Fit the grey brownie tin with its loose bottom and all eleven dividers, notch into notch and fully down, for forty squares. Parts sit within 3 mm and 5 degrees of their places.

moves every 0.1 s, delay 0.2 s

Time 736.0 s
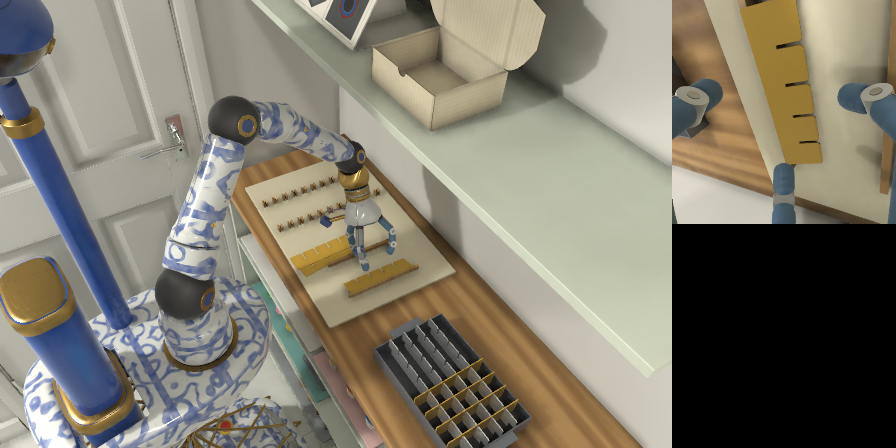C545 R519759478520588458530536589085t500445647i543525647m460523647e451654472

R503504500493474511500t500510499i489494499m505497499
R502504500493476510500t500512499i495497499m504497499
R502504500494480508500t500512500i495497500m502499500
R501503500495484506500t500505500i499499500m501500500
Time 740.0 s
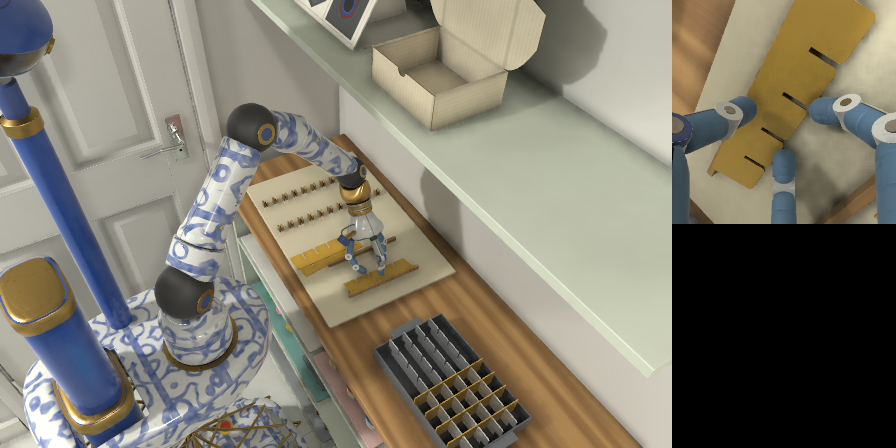C545 R522770477523587456460550577043t500470647i525514646m474515646e459659473

R505502491i502501502
R505502491
R504502491i503501502m499500501
R503500494
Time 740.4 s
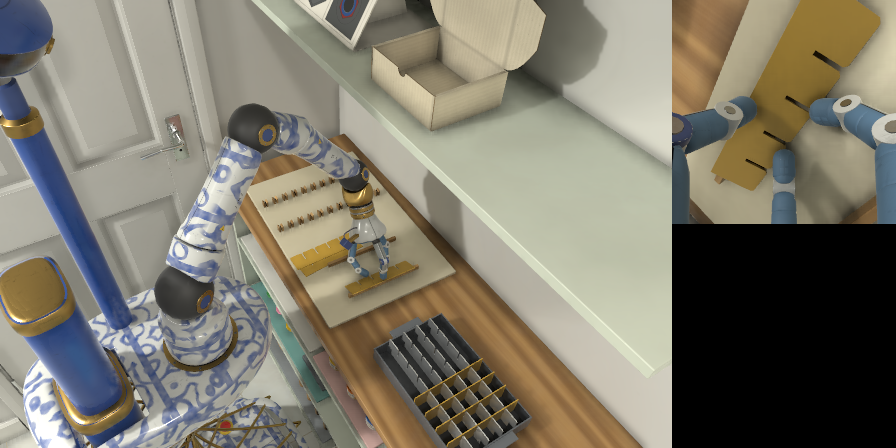C545 R523770475523587456460549577043t500470647i525515646m474515646e460658472

R502498497i504501502
R500492500i504500502m500500501
R499486501
R499482501i500499500m501500500
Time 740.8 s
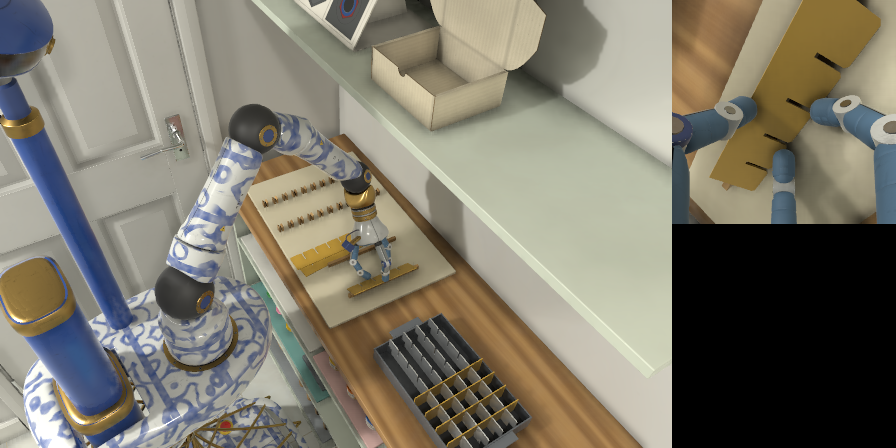C545 R524770473522587456460549577044t500470647i525516647m473515647e460658471

R500482500i499500499
R500489500i498500499m500500499
hold
hold
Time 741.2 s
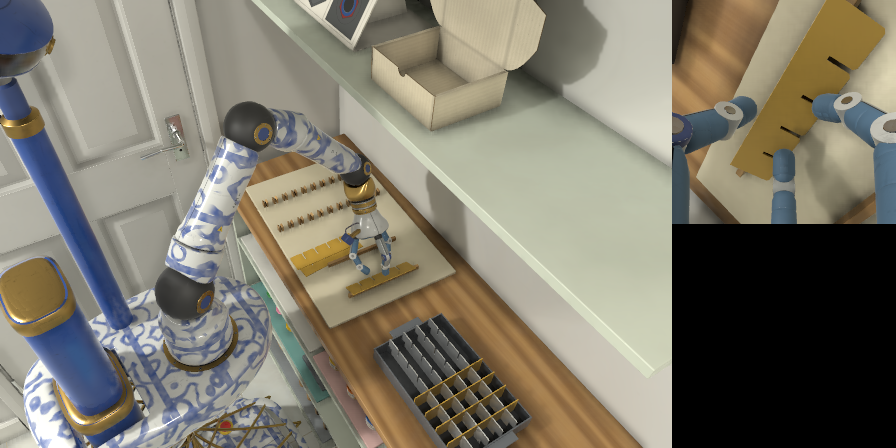C545 R524763473523587456460550577045t500470647i527515648m474515647e458655468

hold
R501498499502500501500
R502498498505500503500
R502498497510500505500
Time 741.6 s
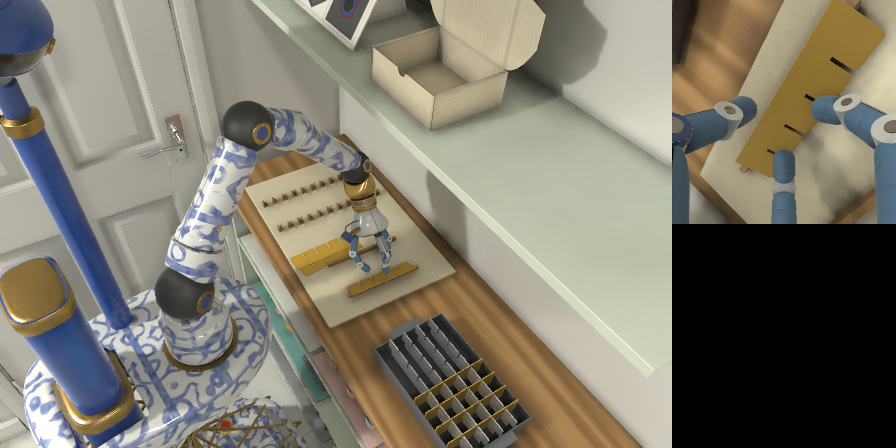C545 R524762473523587456460550577045t500470647i526515647m474515647e458654468

R502498496513500507500
R503496495517500509500
R504496494521500510500
R505496493524500512500
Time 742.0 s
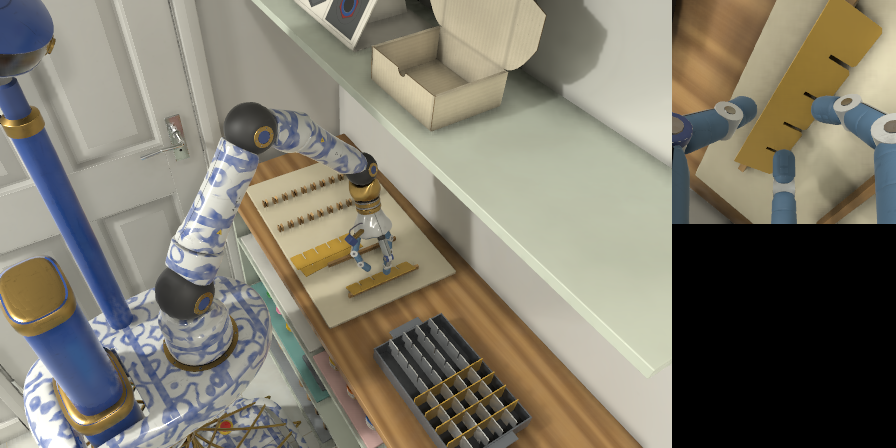C545 R524762473517593466458538582045t500470647i526515647m474515646e460651461

R505496492525499513500
R505496492525499513500
R504497493524500512500e520503465
R504498494520500510500
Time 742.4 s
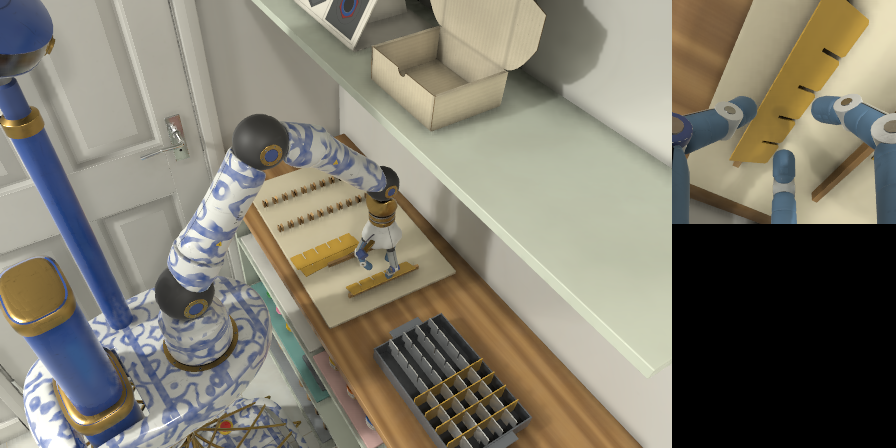C545 R525761471501600497454503589045t500470647i526516647m474515646e467647445

R504498495516500508500
R502499496512500506500
R501499498509500505500
hold
